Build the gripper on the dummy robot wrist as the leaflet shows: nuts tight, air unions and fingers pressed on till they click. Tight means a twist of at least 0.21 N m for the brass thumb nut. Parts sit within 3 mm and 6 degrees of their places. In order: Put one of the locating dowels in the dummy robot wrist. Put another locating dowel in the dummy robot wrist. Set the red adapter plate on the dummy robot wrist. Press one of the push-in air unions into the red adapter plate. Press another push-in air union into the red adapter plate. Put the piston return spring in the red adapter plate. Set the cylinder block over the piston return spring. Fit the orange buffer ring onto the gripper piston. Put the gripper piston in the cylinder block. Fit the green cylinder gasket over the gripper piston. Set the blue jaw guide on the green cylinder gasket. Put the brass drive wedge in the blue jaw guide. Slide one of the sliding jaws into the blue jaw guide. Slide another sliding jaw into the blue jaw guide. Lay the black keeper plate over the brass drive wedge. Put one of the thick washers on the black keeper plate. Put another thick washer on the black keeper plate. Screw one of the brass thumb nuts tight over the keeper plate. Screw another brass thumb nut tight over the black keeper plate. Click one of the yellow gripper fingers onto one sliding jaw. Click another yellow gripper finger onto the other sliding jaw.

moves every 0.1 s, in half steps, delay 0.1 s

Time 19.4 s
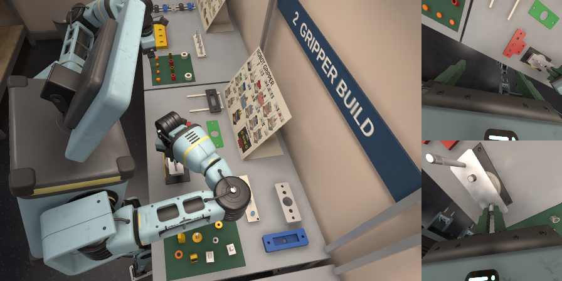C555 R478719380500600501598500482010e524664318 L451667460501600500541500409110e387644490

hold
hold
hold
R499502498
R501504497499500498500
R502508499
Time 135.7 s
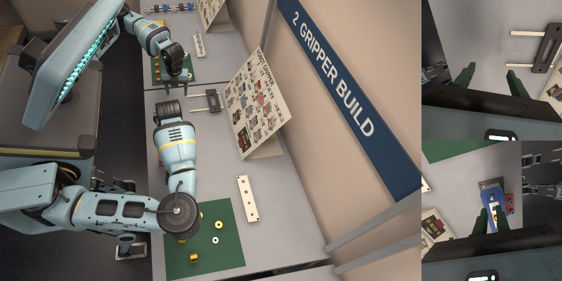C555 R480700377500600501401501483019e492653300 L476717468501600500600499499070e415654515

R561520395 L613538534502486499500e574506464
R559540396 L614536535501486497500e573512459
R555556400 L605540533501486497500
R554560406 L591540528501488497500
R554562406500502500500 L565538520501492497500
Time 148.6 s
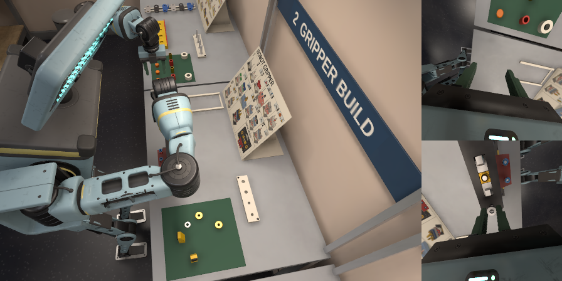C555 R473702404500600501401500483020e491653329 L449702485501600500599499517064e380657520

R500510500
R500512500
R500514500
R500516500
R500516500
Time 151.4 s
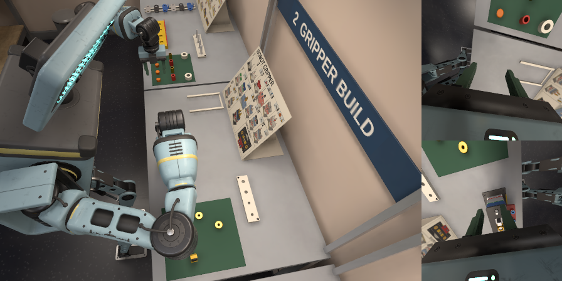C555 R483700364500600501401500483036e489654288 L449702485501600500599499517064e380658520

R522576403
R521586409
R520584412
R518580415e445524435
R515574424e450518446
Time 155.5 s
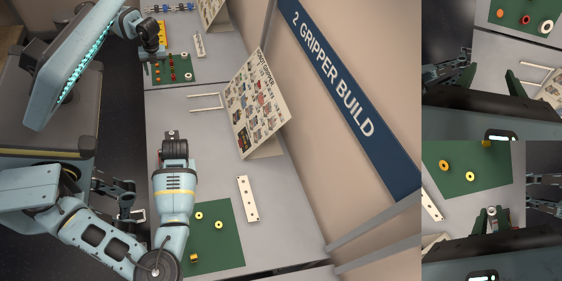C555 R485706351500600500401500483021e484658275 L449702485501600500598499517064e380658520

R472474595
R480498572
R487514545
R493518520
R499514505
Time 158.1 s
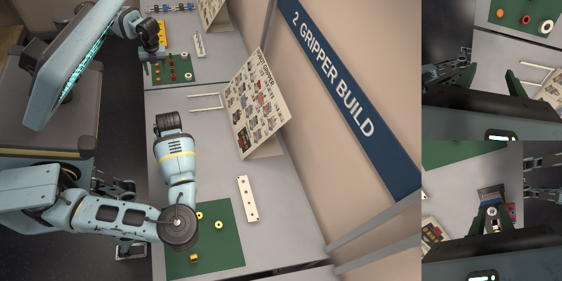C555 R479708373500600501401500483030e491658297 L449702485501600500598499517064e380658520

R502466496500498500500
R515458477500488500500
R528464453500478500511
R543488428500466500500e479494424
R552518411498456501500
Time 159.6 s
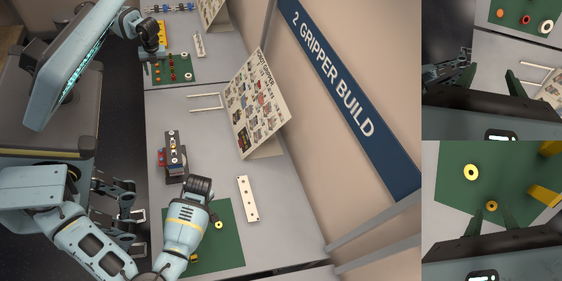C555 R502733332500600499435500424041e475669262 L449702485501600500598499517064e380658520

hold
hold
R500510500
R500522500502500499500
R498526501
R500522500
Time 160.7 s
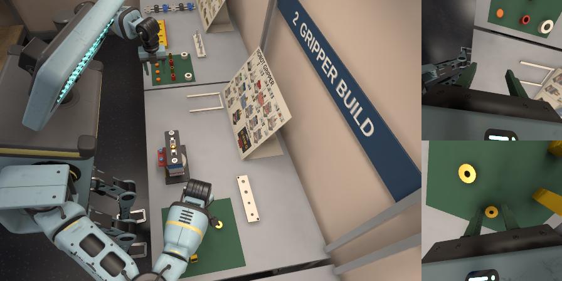C555 R502739332501600500435501424041e474672262 L449702485501600500599499517064e380657520

hold
hold
R500496500
R500482500
R500466500
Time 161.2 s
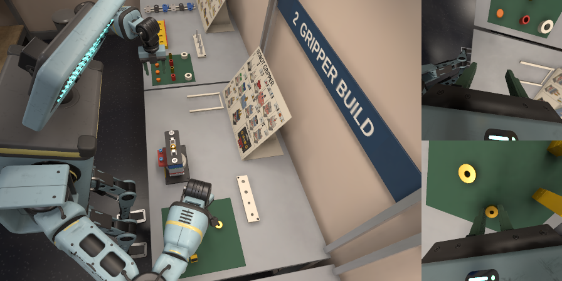C555 R502739332501600500435500424026e474672262 L449702485501600500598499517064e380657520

R501454502
R500450500
R500468500
R500490500
hold
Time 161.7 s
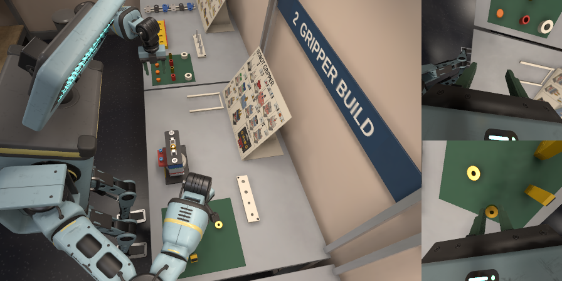C555 R502729332501600500435501424026e474668261 L449702485501600500598499517064e380657520

hold
R496482514500490500500
R489462529500478500500
R482440545499466498500
R477426560500456500500e533464543
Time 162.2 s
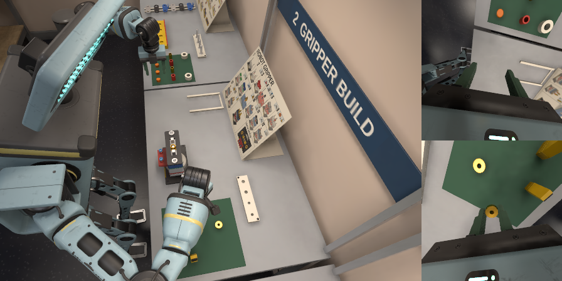C555 R501723336501600500444501417026e476667263 L449702485501600500598499517064e380657520

R473416569498448501500
R473412572498444501500
R471416577501442502500
R467430582501438502500
R464458589500432500500
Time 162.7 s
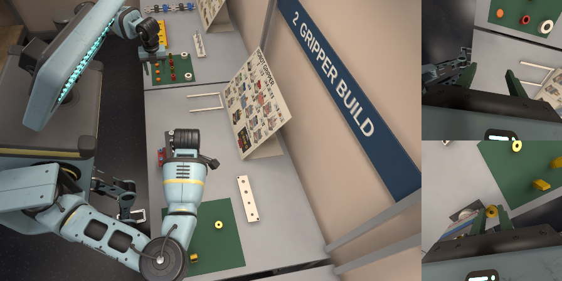C555 R493701356501600500492500400026e485656278 L449702485501600500598499517064e380657520

R463484594500430500500e527486593
R464498596501428502500e522492596
R464500596501428502500
R461502595500428500500 L500500500
R461498595502428499500
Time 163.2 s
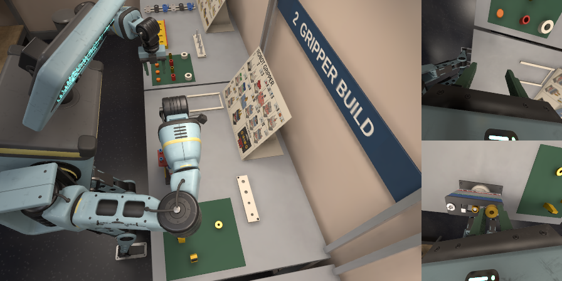C555 R483697382500600500556500417026e492653303 L449702485501600500598499517064e380657520

R464500593502430499500
R467502587500434500500
R473510565500450500500
R482516541503468501500
R492516518503484501500
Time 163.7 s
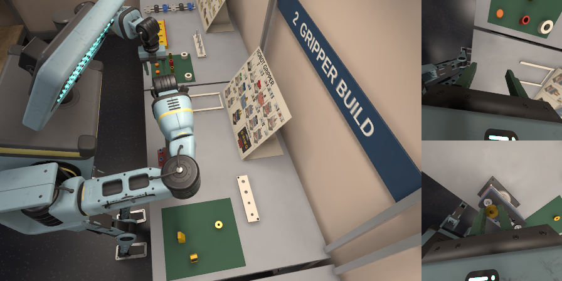C555 R474698403500600500592500461026e491654328 L449702485501600500598499517064e380657520

R499512505
R500508500
R500502500500500500500
hold
hold
R499502498
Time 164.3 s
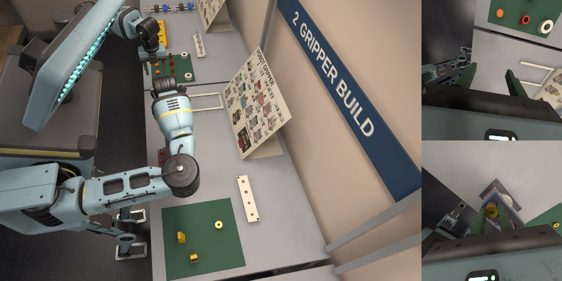C555 R474701405500600501594500465026e491655330 L449702485501600500598499517064e380657520

R497506499
R497510499
R500508500
R502508499
R500506500
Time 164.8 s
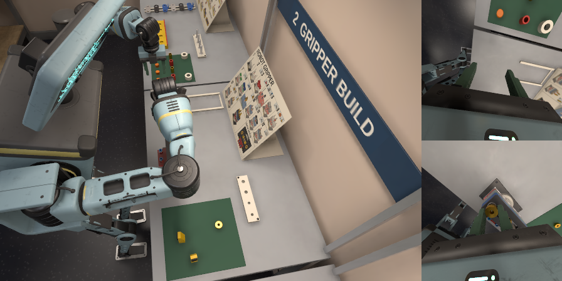C555 R473702405500600501594500465026e491656330 L449702485501600500598499517064e380657520

R500506500
R500506500
hold
R500500500
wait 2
R500500500500548500500
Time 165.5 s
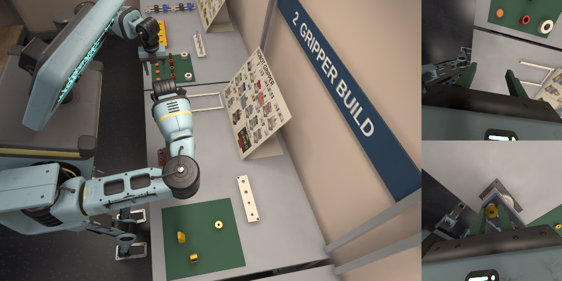C555 R473704404500600501594500465026e491657330 L449702485501600500598499517064e380657520

R500500500500598500500
R500500500500616500500e500490500
R500500500500616500500
R500500500500616500500
R500500500500618500500
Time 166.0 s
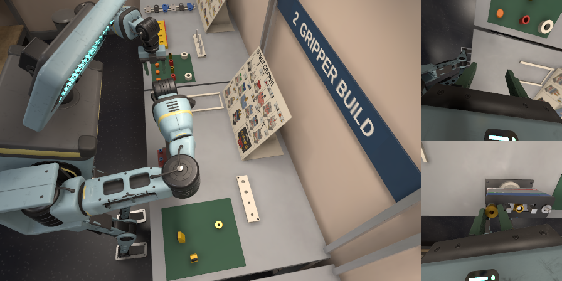C555 R473704405500600500531500405026e491656330 L449702485501600500599499517064e380658520

R500500500500618500500
R501500502500618500500
R501500502500618500500
R501500502500618500500e499488498
R501500502500618500500
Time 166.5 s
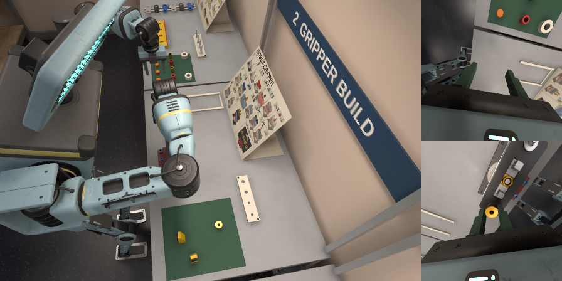C555 R473704405500600500429500430026e491655330 L449702485501600500599499517064e380658520

R501500502500618500500
R501500502500618500500
R503500501500618500500
R503500501500618500500
R503500501499618498500
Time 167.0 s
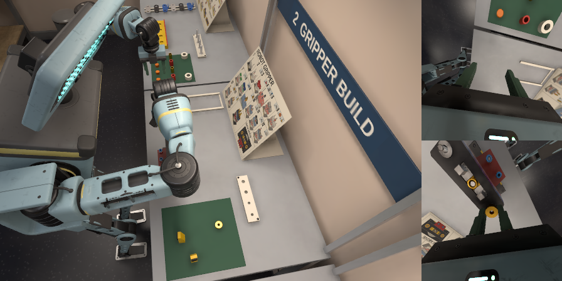C555 R473704405500600500405500533026e491653330 L449702485501600500598499517064e380657520

R503500501499618498500e499484498
R503500501500618500500
R502500499499618498500
R502498499499616498500
R502498499500616500500
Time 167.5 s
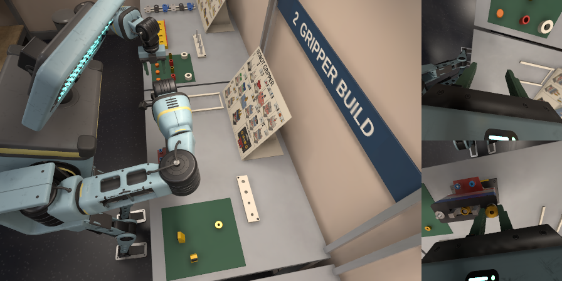C555 R473704405500600500487500599026e491650330 L449702485501600500598499517064e380657520

R502498499500618500500
R502498499499618498500
R502498499499610498500
R502498499500568500500e498486501
R502498499500526500514
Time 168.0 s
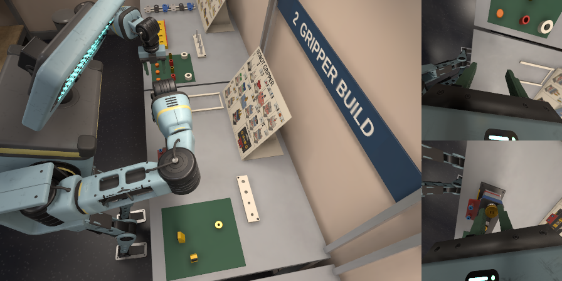C555 R473704405500600501578500562026e490648329 L449702485501600500598499517064e380657520

R502498499499506498506
hold
R502498499500498500500
hold
hold
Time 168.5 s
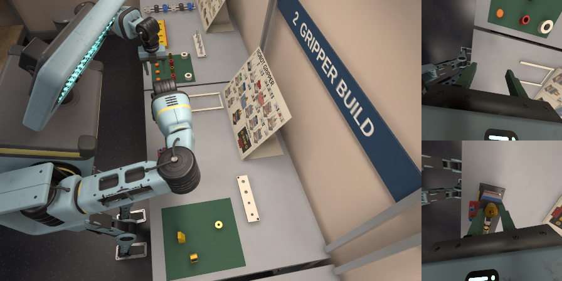C555 R473704404500600501581500558032e490646329 L449702485501600500598499517064e380658520

hold
hold
R500500500500454500500
R500500500500408500500
R500502500500390500500
R500500500500388500500
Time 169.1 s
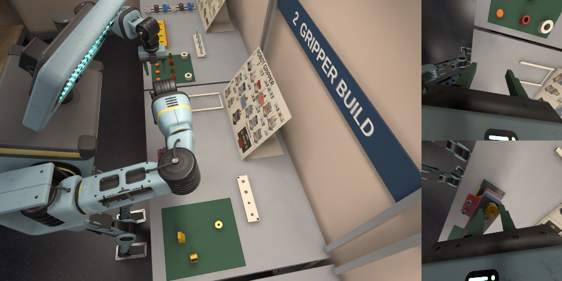C555 R473704404500600500549500587032e490647329 L449702485501600500598499517064e380658520

R498500501500390500500
R500500500500390500500
R500500500500388500500
R500500500500388500500
R500500500500390500500
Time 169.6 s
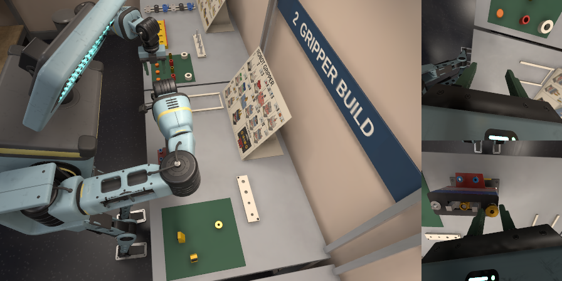C555 R473704404500600500449500586032e491651329 L449702485501600500598499517064e380658520

R500500500500390500500
R500500500500388500500
R500500500500388500500
R498500501500390500500
R498500501500390500500
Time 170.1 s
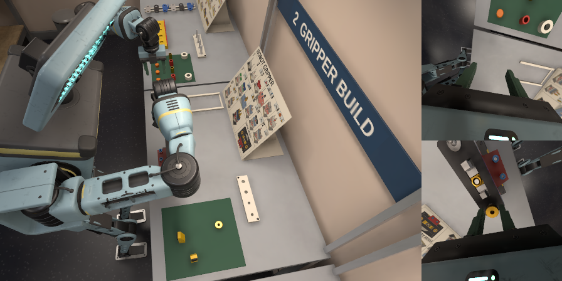C555 R473704404500600500400500499032e491653329 L449702485501600500598499517064e380658520

R500500500500390500500
R500500500500390500500
R500500500500388500500
R500500500498388501500
R500500500498390501500
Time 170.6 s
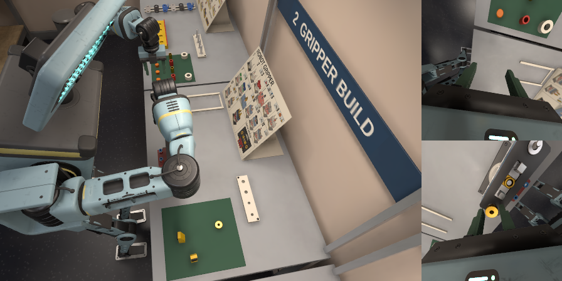C555 R473704404500600501451501413032e491655330 L449702485501600500598499517064e380658520

R500500500500390500500
R500500500500388500500
R500500500500388500500
R501500502500390500500
R500500500500390500500
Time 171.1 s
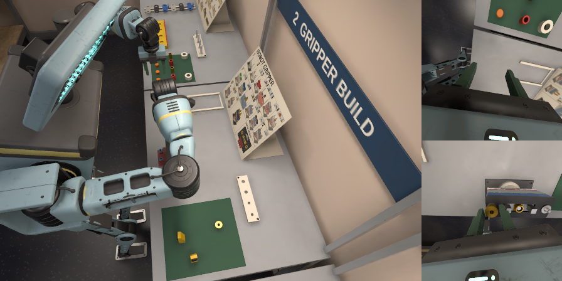C555 R473704405500600500550500414032e491657330 L449702485501600500598499517064e380658520

R500500500500390500500
R500500500500396500500
R500500500498434501500
R500500500498478501468
R500500500500498500500
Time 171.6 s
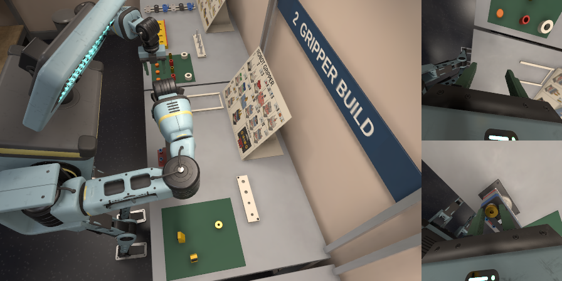C555 R473704405500600500597500477032e491658330 L449702485501600500598499517064e380658520

hold
hold
R500500500500508500500
R500502500500546500500e500490500
R500502500500588500500
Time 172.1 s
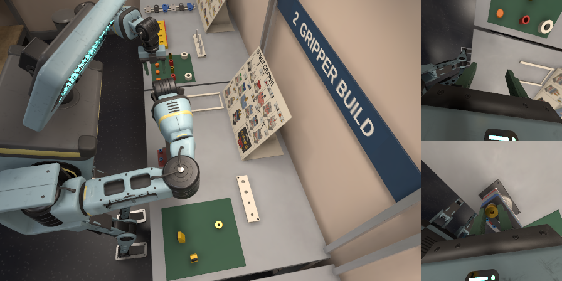C555 R473704405500600500596500470026e491658330 L449702485501600500598499517064e380658520

R500502500500606500500
R500502500500610500500
R500502500500612500500
R500502500500612500500
R500502500499610498500
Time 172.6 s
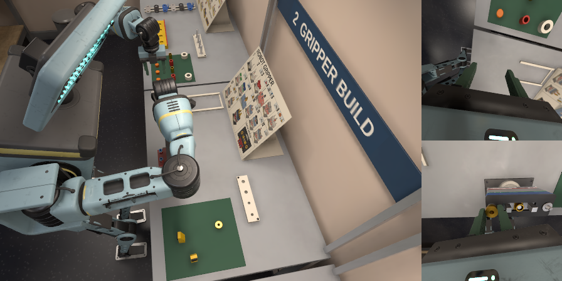C555 R473704405500600500527500404026e491656330 L449702485501600500599499517064e380658520

R500502500499610498500
R500502500500612500500
R500502500500612500500
R500502500500610500500
R500502500500610500500e499488498
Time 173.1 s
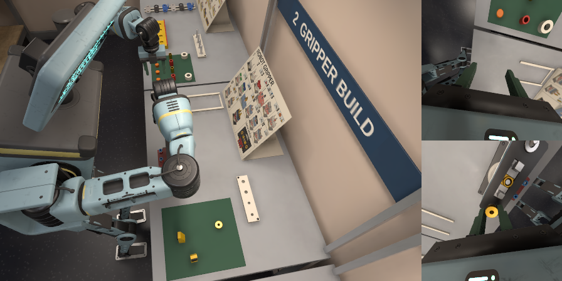C555 R473704404500600500430500428026e491655330 L449702485501600500598499517064e380658520

R500502500500612500500
R501502502500612500500
R501502502500610500500
R501502502500610500500
R503502501500612500500
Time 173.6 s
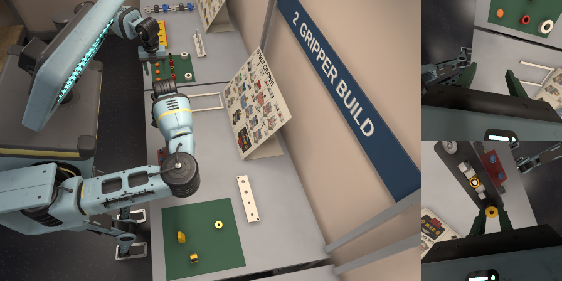C555 R473704404500600500403500524026e491653330 L449702485501600500598499517064e380657520

R503502501499612498500
R503502501499612498500
R503502501500612500500
R503502501500610500500e499486498
R503502501499610498500
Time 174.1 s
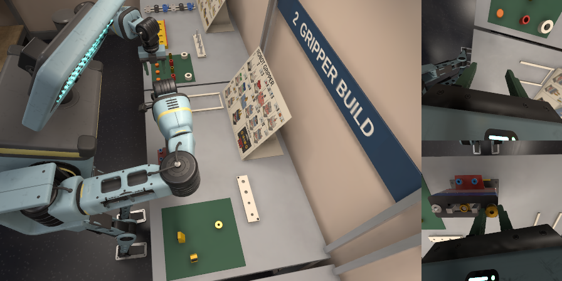C555 R473704405500600500472499596026e491651330 L449702485501600500598499517064e380657520

R503502501499612498500
R503502501499612498500
R502502499499612498500
R502502499499604498500
R502502499500564500500
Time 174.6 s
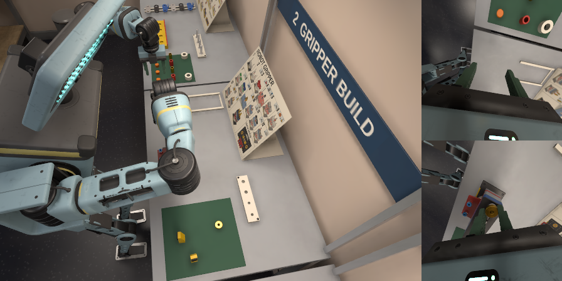C555 R473704405500600500569500573026e490648330 L449702485501600500598499517064e380657520

R502502499500522500515
R502502499500504500506
hold
hold
hold
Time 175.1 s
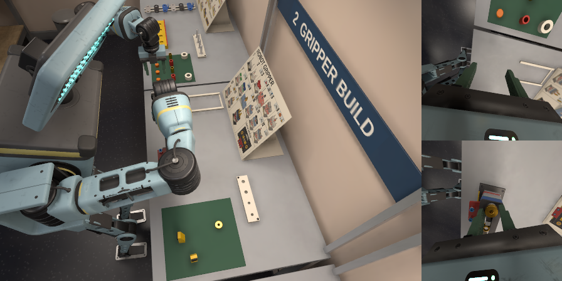C555 R473704405500600501581500558032e490647329 L449702485501600500598499517064e380657520

hold
R500500500500454500500
R500500500500406500500
R500500500500390500500
R500500500500390500500
R500500500500390500500
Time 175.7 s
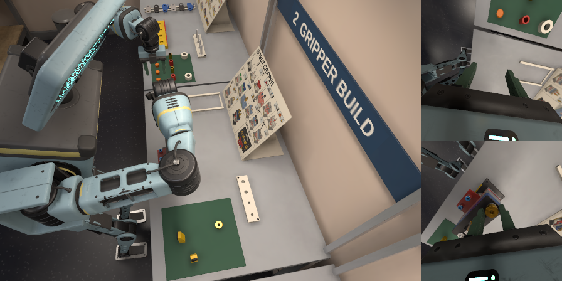C555 R473704404500600500529500596032e491649329 L449702485501600500598499517064e380657520

R500500500500388500500
R500500500500388500500
R500500500500390500500
R500500500500390500500
R500500500500388500500
